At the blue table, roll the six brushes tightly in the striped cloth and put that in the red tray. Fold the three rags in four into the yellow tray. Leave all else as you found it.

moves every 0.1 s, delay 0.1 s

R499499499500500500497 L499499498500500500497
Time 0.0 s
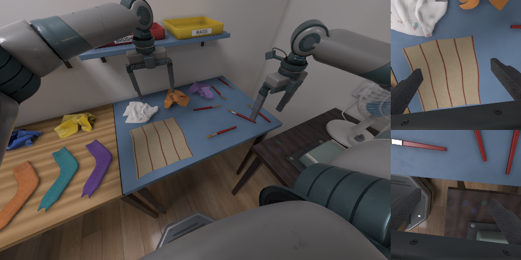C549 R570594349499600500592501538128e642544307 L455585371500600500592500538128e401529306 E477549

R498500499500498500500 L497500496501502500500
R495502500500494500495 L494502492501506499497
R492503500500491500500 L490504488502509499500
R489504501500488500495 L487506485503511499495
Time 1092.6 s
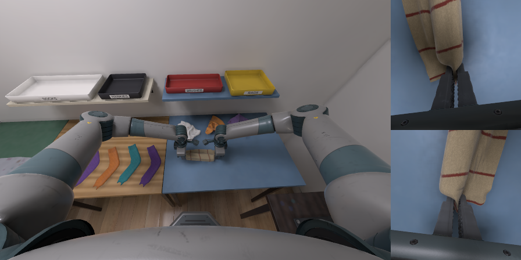C552 R532701347501600500500500600009e598587324 L477701345499600500500500400006e404595325 E500552

hold
hold
hold
hold
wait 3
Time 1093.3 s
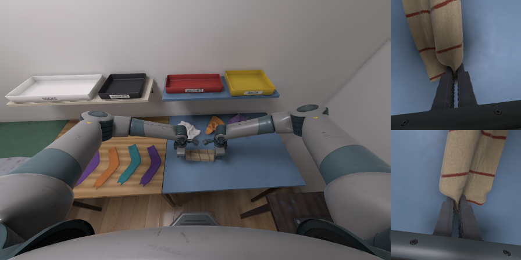C552 R531701347501600500500500600009e598587324 L477701345499600500500500400006e404595325 E500552

hold
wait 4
R500496499 L500497499
R500493499 L500494499
R500489499 L500490499
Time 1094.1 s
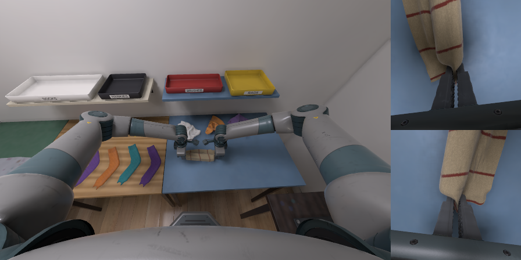C552 R532701347500600500500500600009e598587324 L477701345499600500500500400006e404595325 E500552

R500486499 L500487498
R500483499501500500500 L500483499501500499500e497488504
R500480500502500500500 L500479499e495486504
R499476501503500501500 L500476501502500500500
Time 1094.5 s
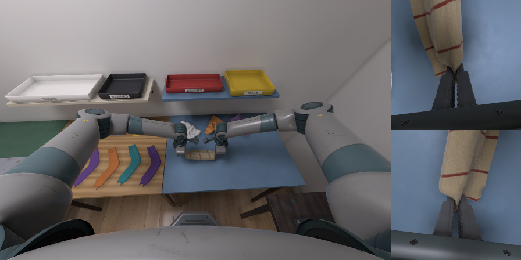C552 R531696347500600500500500600009e599584324 L477696345500600500500500400005e403592325 E500552

R499473501503500500500 L499474501503500500500
R499471502504500500500 L499471502504500500500
R498470502505500500500e505481503 L498469503505500500500
R498471503505500500500 L499471503505500500500
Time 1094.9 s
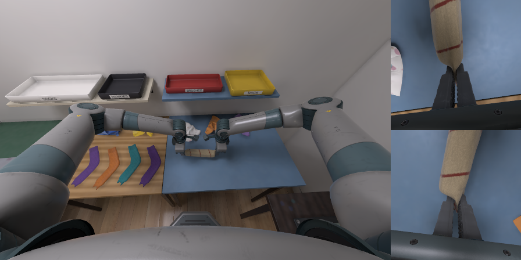C552 R531687348500600505500495600009e602579325 L477687346500600504500504400005e400587326 E500552

R498474502505500500500 L499474502505500500500
R499483501 L499484500503501500500
hold
L500498500
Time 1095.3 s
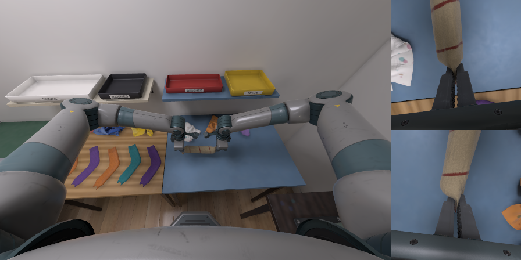C552 R531679349500599510500490599006e604573325 L476679347500600510499510400005e398582327 E500552

hold
hold
hold
hold
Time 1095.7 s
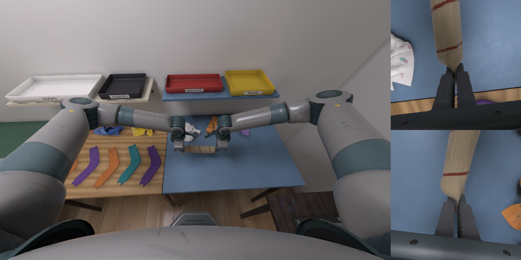C552 R531679348500599510500490599006e604573325 L476679347500600510499510400005e398582327 E500552

hold
hold
hold
hold
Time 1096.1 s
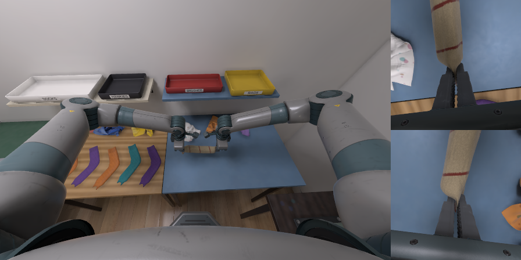C552 R531679348500599510500490599006e604573325 L476679347500600510499510400005e398582327 E500552

hold
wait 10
R499490501501500500500 L500490500501500500500
R499480502502500500500 L499480501502500500500
R498470503503500500500 L499470503503500500500
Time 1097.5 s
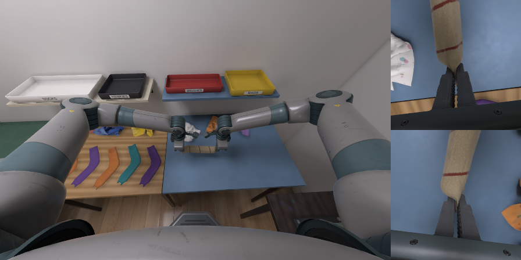C552 R531678349500599510500490599006e604573325 L476678347500600510499510400005e398581327 E500552

R498466503503500500500 L499465503503500499500e493478503
R498462504504500500500 L498461504504500500500
R498459505504500500500 L498459504504500500500
R497457506504500500500e502474502 L498458504504500500500
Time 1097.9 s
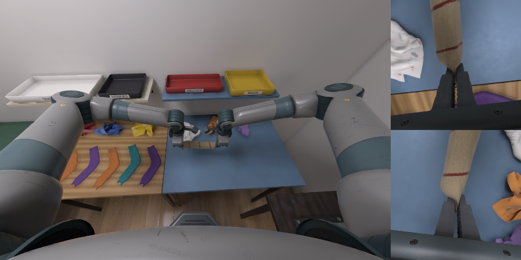C552 R530667350500599514500486599006e606566326 L476667349500599514499514401005e395574328 E500552

R497457506504500500500e501473502 L498458505504500500500
R497458506504500500500e502474501 L497458506504500500500
R496458507504500500500e501474501 L497458507504500500500
R496457509504500500500 L497457508504500500500
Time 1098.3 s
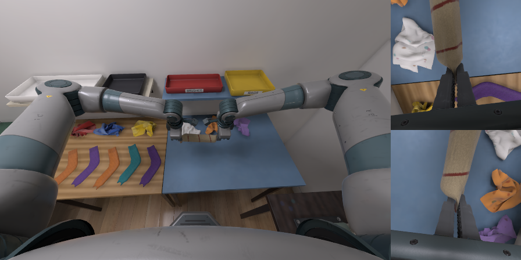C552 R529652353500598519500481598006e607557326 L475652351500598519500519402005e393565329 E500552

R496457510505500500500 L496457510504500500500
R496457511505500500500 L496457510504500500500
R495456512505500500500 L496456511504500500500
R496457513504500500500 L497457512504500500500
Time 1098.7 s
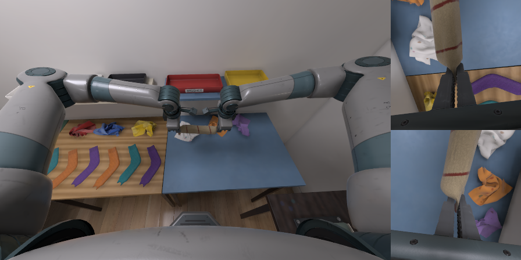C552 R528637356500597525499475597006e608548326 L473637355500597524500524403005e391556329 E500552

R496459514504500500500 L497459513504500499500e495474497
R496461515e497476499 L497461514504500499500
R496461516503500500500e496476499 L497461516503500500500
R496460518503500500500e495477499 L497461518503500500500
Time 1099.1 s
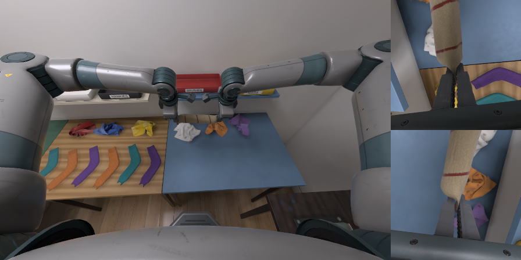C552 R527622362500596529499471596006e607539325 L472622360500596529500529404005e389546328 E500552

R496462519503500500500e495481499 L497462519503499500500
R496464521503500501500e495483499 L497464520503500500500
R496466522 L498465522502500500500
R497470524502500500500 L498469523502500500500
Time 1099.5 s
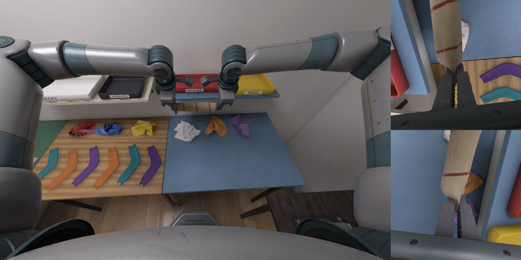C552 R525608369500595532499468595006e606531325 L471608367499595532501532405005e389538327 E500552

R497473526 L498474525
R496477528 L498478528
R496480531 L498480531
R496483534 L498482534
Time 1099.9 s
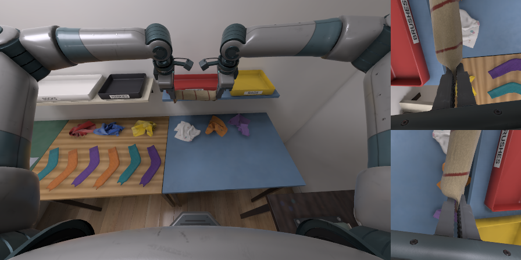C552 R524598379500594534499466594006e603526325 L470599377499594533501533406005e390533327 E500552

R496485537501499501500 L498485536
R496488537 L498488536
R497492536e480501509 L499492536
R497497535 L499497535
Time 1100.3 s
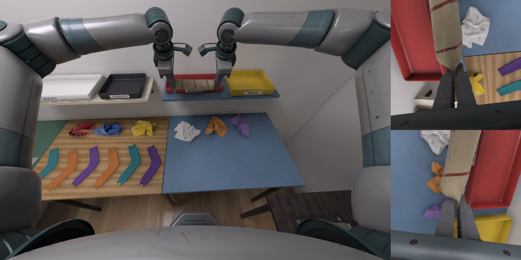C552 R523593392499594534499466594006e598526327 L469593389499594533501533406005e394532328 E500552

R498501534501500500500 L500502534
R498507532 L500507533
R498510531 L500510532e520509509
R498511527 L500510527
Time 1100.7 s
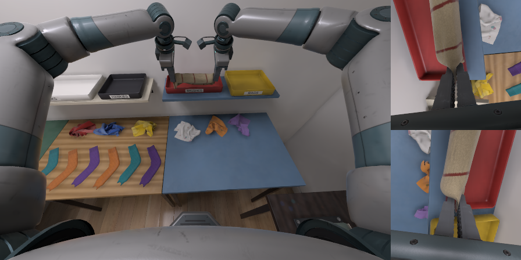C552 R523593404499594534498466594006e591527330 L468593402499594533501533406005e399534331 E500552

R499509521 L501509521
R499505511 L501505511
L501502504
R499500499 L501500499
